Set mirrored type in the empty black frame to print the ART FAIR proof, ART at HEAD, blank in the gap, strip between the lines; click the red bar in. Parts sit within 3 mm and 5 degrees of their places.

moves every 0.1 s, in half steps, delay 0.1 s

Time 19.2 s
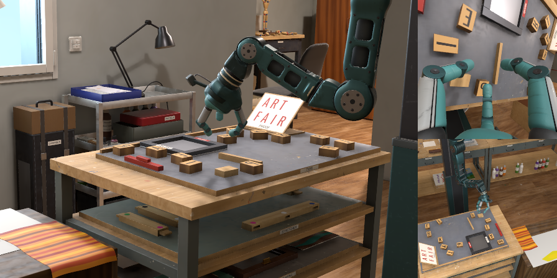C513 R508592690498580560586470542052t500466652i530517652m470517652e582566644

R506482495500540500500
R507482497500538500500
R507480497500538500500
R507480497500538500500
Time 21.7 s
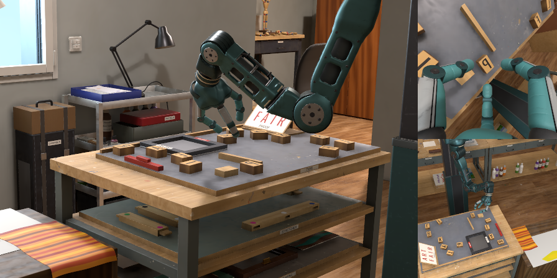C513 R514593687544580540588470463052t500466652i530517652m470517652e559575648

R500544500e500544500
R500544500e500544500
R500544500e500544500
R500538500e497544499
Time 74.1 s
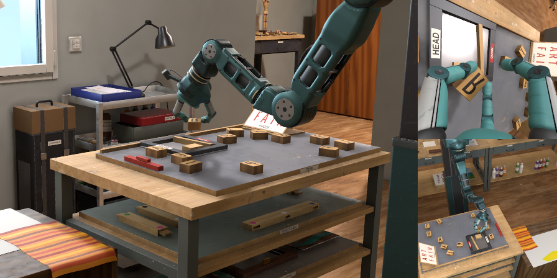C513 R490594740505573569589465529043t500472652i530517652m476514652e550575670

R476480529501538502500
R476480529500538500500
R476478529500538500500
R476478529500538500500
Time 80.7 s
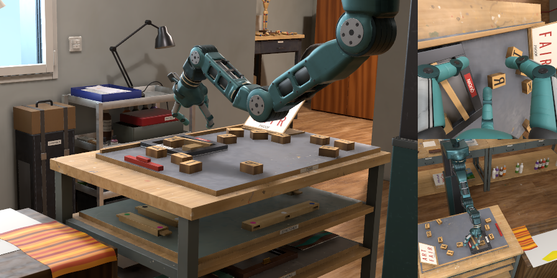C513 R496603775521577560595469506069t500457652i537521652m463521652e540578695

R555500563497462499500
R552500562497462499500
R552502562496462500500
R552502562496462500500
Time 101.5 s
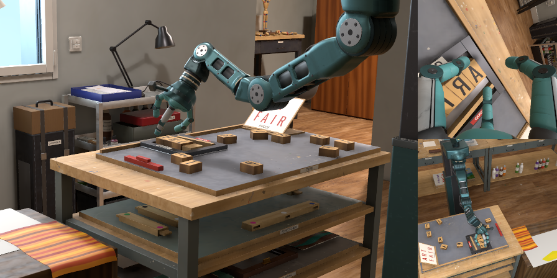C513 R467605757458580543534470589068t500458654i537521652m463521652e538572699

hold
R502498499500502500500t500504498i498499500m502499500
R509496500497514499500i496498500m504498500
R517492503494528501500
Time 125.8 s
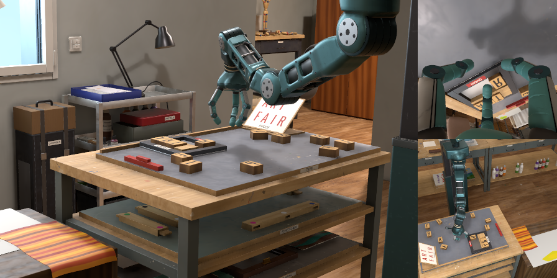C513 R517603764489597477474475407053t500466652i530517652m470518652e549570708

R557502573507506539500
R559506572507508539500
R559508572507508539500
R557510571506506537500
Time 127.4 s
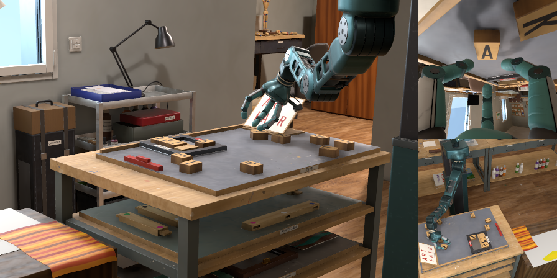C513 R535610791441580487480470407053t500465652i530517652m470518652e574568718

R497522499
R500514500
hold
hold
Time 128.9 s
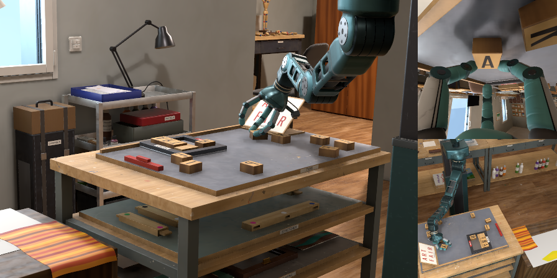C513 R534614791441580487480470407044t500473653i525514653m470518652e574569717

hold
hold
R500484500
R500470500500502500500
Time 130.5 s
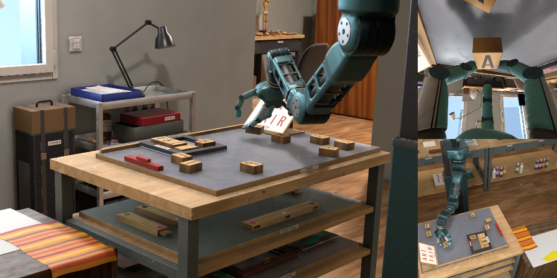C513 R531608791445580525428470437044t500473652i524514653m470518652e567582707

R490498498498536501500
R490498498499536498500
R491498500499538498500
R491496500500538500500
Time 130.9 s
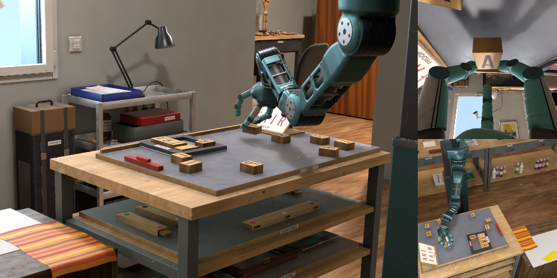C513 R529608791453580538414470458044t500473652i524514653m470518652e563583705

R490496498500538500500
R492498497500538500500
R490498498500536500500
R491496500500536500500
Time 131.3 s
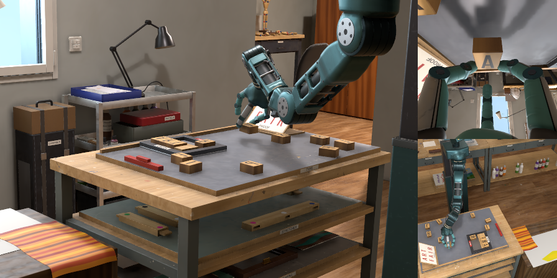C513 R528607791465580549406470483044t500473652i524514653m470518652e557581704

R491496500500536500500
R493498499497536499500
R493496499497530499500
R496500500500520500500
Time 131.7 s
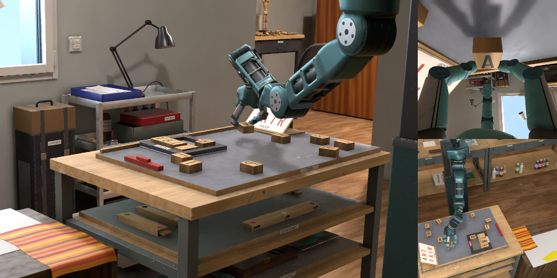C513 R527607791479580556405470508044t500473652i524514653m470518652e552577705

R497514499
R500528500
R500532500
R500528500
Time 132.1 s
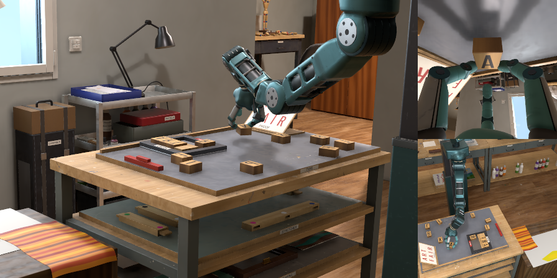C513 R526609791484580558406470516044t500473652i524514653m470518652e550575705

R500520500
R500512500
R500506500
hold
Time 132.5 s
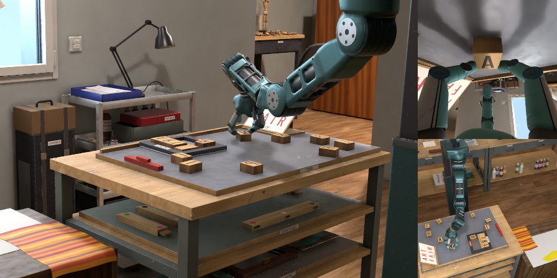C513 R526614791484580558406470516044t500473652i524514653m470518652e551576704

hold
Rt500490500i506503500
Rt500485499i509505500
Rt500483499i511506500
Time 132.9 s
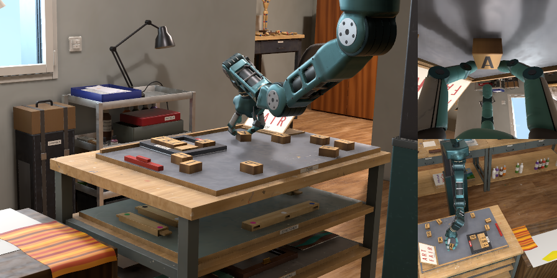C513 R526614791484580558406470516045t500471652i525514653m470518652e551576704

Rt500497500i504502500
Rt500506501i498499500
Rt500509501i496497500
R500500500t500506500
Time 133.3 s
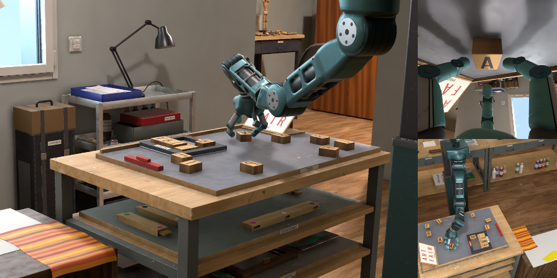C513 R526614791484580558406470516058t500460652i532519653m470518652e551576704

Rt500503500
hold
Rt500501500
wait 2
R500484500t500499500i501501500
R500468500
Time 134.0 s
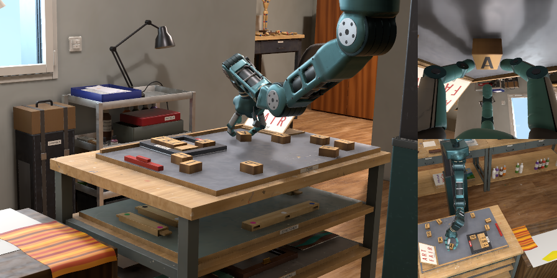C513 R526614791484580558406470516051t500467652i529517653m470518652e551576704

R500462500
R498466501499504503500t500499500
R494474511498514510500
R488482523496524520500
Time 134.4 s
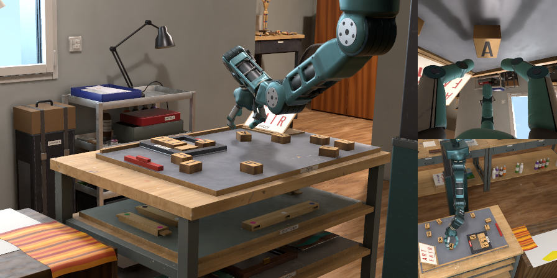C513 R526608791484580558406469517053t500466653i530517653m470518652e550574705

R488490527494528525500
R487492526495530527500
R488494523495530527500
R489494520495530527500
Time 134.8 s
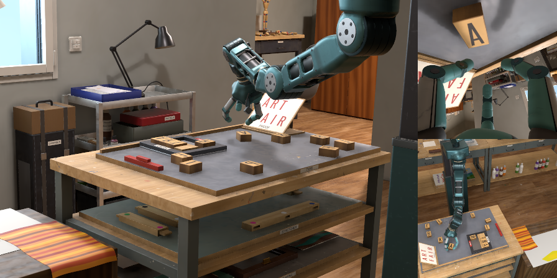C513 R524605796483579558417456535053t500465653i530517653m470518652e549565711

R490496518494530525500
R490496516494530525500
R492496512495530527500
R493498510495530527500
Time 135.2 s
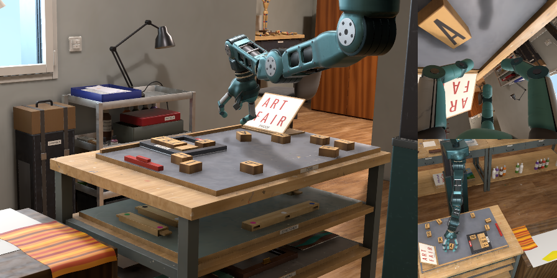C513 R521604800481578559436445553053t500465653i530517653m470518652e550555716

R494500507495530527500
R495498504495530527500
R496498502494530525500
R497500499494530525500
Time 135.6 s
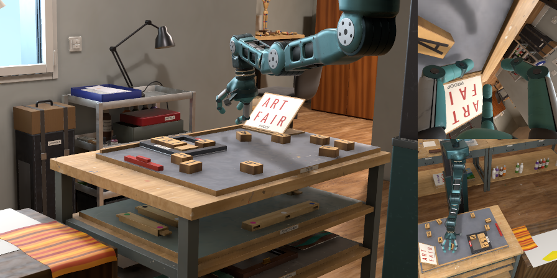C513 R520603802480577561461437567053t500465653i530517653m470518652e552551718

R498498496496530526500
R499500494496530526500
R500500491494530525500
R501500488495530527500
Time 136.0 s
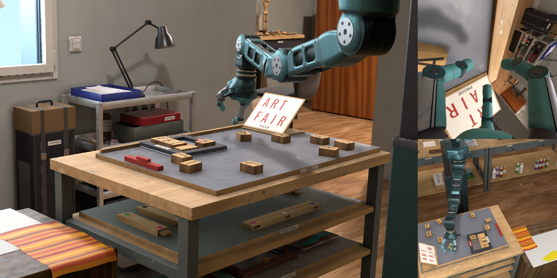C513 R520603801480575562488435575053t500465653i530517653m470518652e554556718

R502502486495530527500
R503502483495530527500
R505500482494530525500
R506502480494530525500
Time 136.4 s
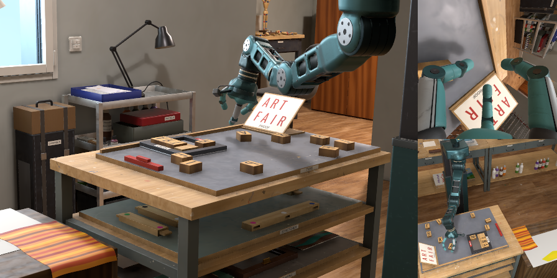C513 R520603798480574564517439577053t500465653i530517653m470518652e558565715

R507504477496530526500
R507504473496530526500
R508504470495530527500
R510504469495530527500
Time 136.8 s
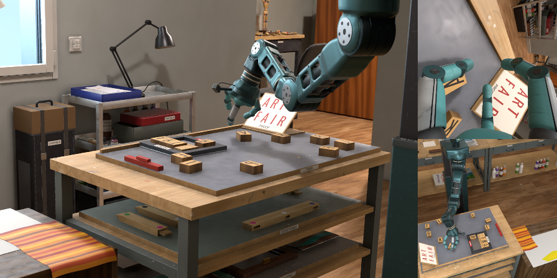C513 R522604793480573565544447572053t500465653i530517653m470518652e562575710

R513506466494530525500
R513506466496528524500
R509506472498522519500
R506504480497516512500
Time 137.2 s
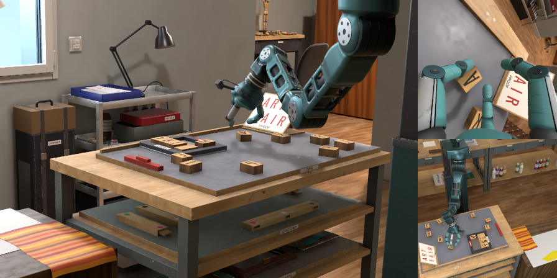C513 R524605787481572566567460562053t500465653i530517653m470518652e565585703

R502502490499508507500
hold
hold
hold
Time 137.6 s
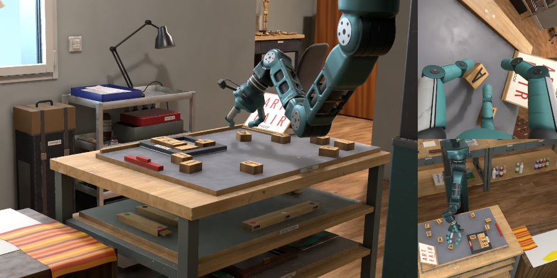C513 R525605784482572567574465557053t500465653i530517653m470518652e567589700

R508514507
R515526513499502498500
R516530515
R511526510500502500500
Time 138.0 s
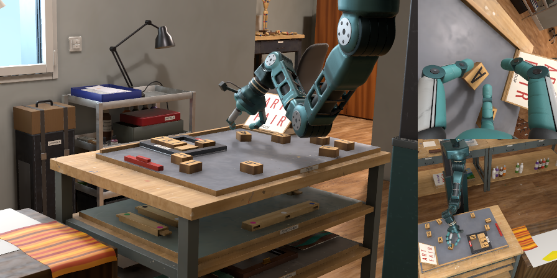C513 R526608785482572567574465557053t500465653i530517653m470518652e567589700

R506524504
R503520501
R500512500
R500506500
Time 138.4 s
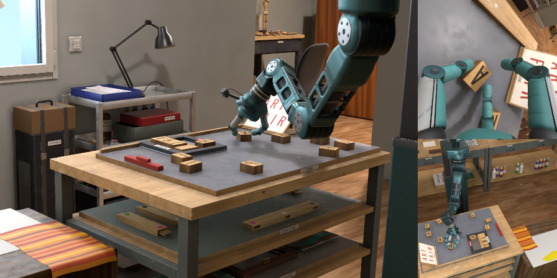C513 R528613787483572567575465557053t500465653i530517653m470518652e568590699

hold
hold
Rt500507500m507496500
hold
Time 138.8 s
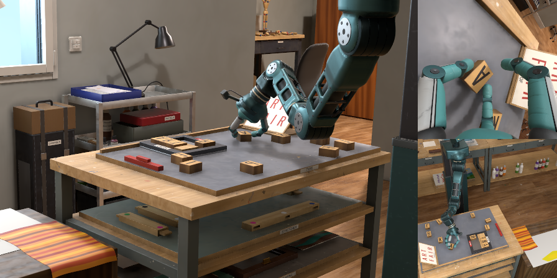C513 R528614787483572567575465556053t500465653i530517653m470517652e569590699

Rt500506500
hold
Rt500504500m503498500
Rt500505499m505497500
Rt500506498m506496499
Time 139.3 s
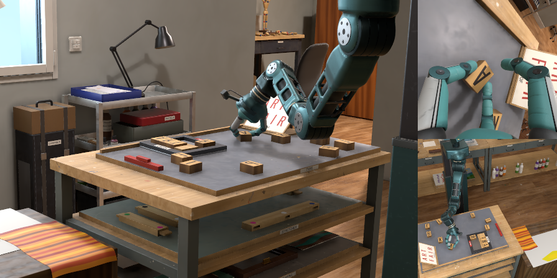C513 R528614787483572567575465556045t500472653i530517653m475515653e569590699

Rm507496498
Rt500506497m508495497
Rt500505497m509495496
hold
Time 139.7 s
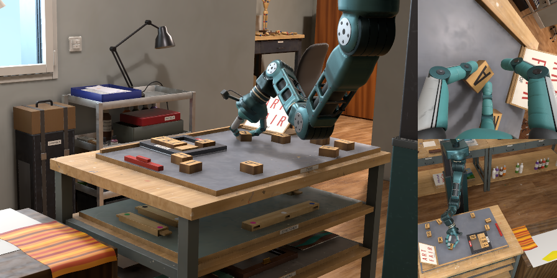C513 R528614787483572567575465556044t500473652i530517653m475514653e569590699

hold
R500484500
R497468497500502500500
R476458487500516500500
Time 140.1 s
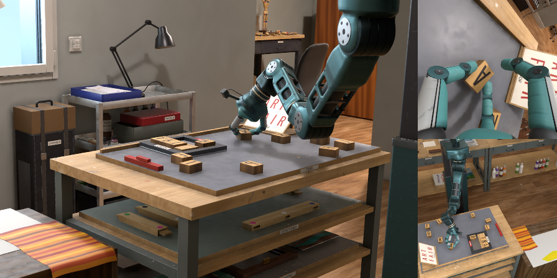C513 R528612787483572567575465556044t500472652i530517653m476514653e568590699

R453460475500530500500
R439468468500538500500
R439478467500538500500
R441486468500538500500
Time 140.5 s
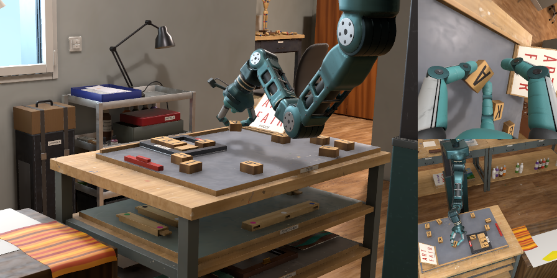C513 R519605782497572569585465540044t500472652i530517653m476514653e561589698

R442490469500540500500
R442494469500540500500
R440496470500538500500
R440500470500538500500
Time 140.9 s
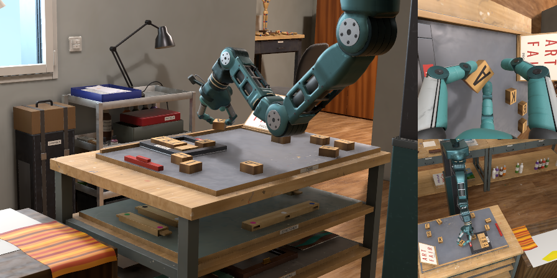C513 R507603775517572567593465515044t500472652i530517653m476514653e550587693

R442502469500538500500
R442504469500538500500
R442508469500540500500
R440512470503540501500
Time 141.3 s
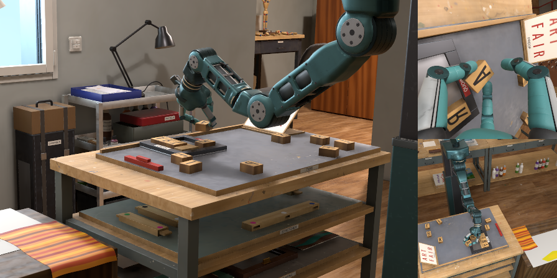C513 R496603769535572560593465489044t500472652i530517653m476514653e538581690

R443516471501538502500
R456516476500528500500
R471514485500518500500
R488510492500510500500
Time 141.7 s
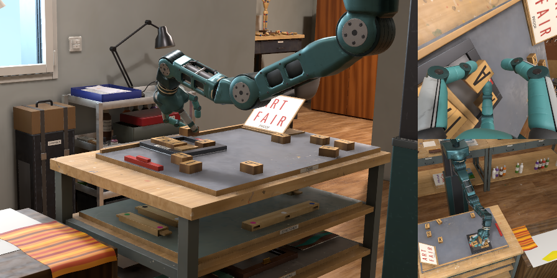C513 R486606763548572550587464467044t500472652i530517653m476514653e526569689

R497502497
hold
hold
R502506495499506503500
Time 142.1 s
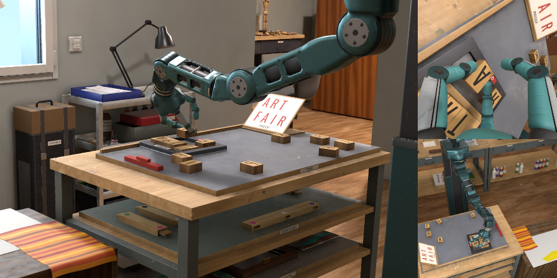C513 R485607763550572549586465464044t500472652i530517653m476514653e524566689

R504512489499514503500
R502514490
R500514496
R499516498
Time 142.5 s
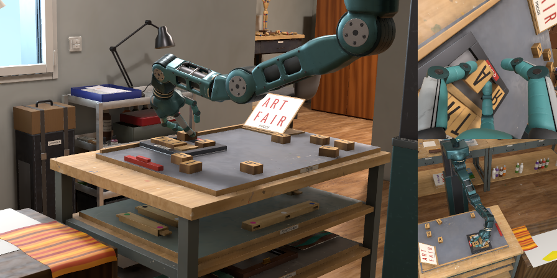C513 R485609761552573545584466459044t500472652i530517653m476514653e523565689

R500518500
R500516500
R500512500
hold
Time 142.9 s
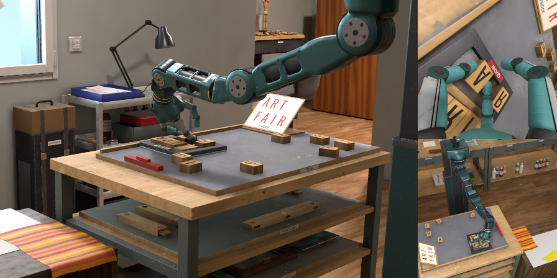C513 R485613761552573545584466459044t500472652i530517653m476514653e524566688

hold
Rt500495500m494504500
Rt500492500m489506500
Rt500490500m486508499
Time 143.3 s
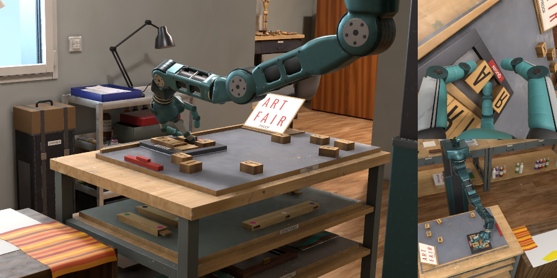C513 R485613761552573545584466459047t500469652i530517653m474515652e524566688

Rt500496500m494503500
Rt500502500m502499500
Rm506497501
Rt500503501
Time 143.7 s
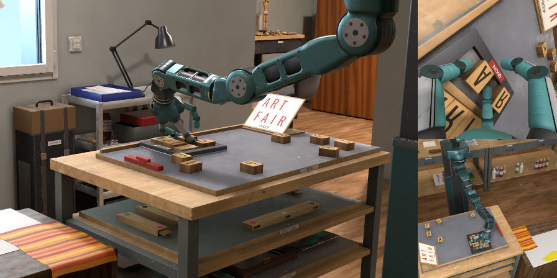C513 R485613761552573545584466459054t500465652i530517653m468518652e524566688

Rm503498500
hold
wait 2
R500496500
R500482500499502498500e498478501
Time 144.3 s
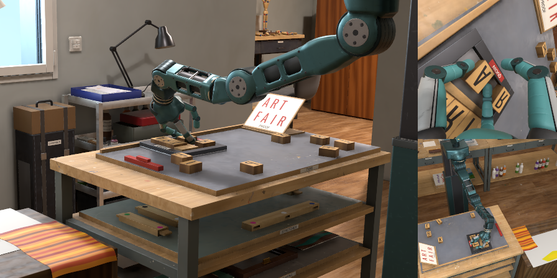C513 R485613761552573545584466459051t500467653i530517653m471517652e524566688

R500464500e498464501
R500452500500500500500e500460500
R502454499e502462499
R502456499e502458499
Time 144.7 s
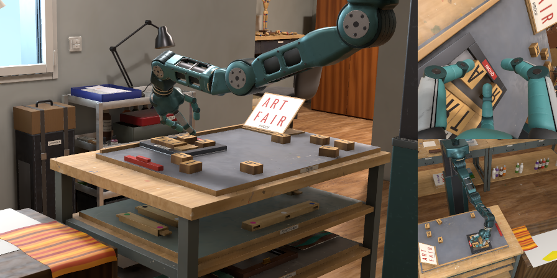C513 R485606761552572545584465459051t500467653i530517653m471517652e523560689

R500458500e500456500
R500460500e500458500
R500468500e500458500
R500482500e500470500
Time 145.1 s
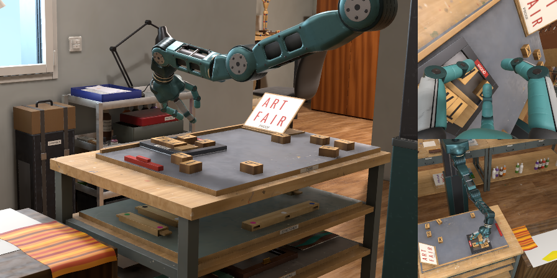C513 R485596761552572545584465459051t500467653i530517653m471517652e523549689

Re500486500
R500500500
hold
hold
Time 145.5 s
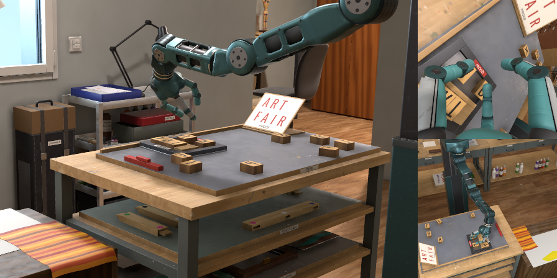C513 R485596761552572545584465459051t500467653i530517653m471517652e523548689

R500496480500488500500t500498500m498501500
R501492460500474500500t500492500i505503500m494504500
R505494443500466500500t500491500i507504500m492505500
R506492440500462500500
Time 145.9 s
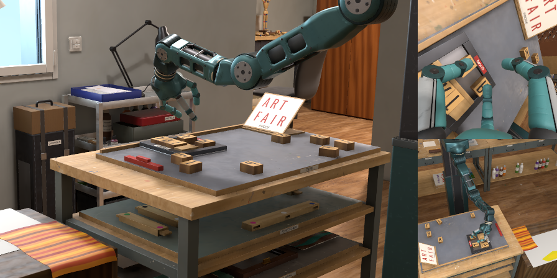C513 R485595756546573551588465469059t500462653i532519653m468519653e526556685

R504496441500462500500
R504498441500462500500
R504498441500462500500
R504500441499462498500
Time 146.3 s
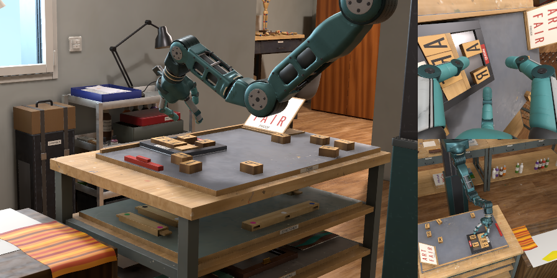C513 R486594744530573562594466494069t500458653i537521653m463521653e535571676

R502500442499462498500
R502500442500462500500
R504502441500462500500
R504504441500462500500
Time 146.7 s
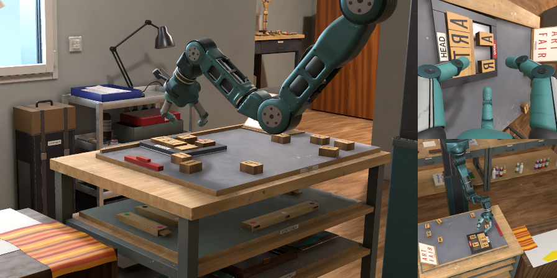C513 R486594732512572568592466520069t500457653i537521653m463521653e543580669

R504504441500462500500
R503504444500462500500
R503506444499462498500
R505508443499462498500
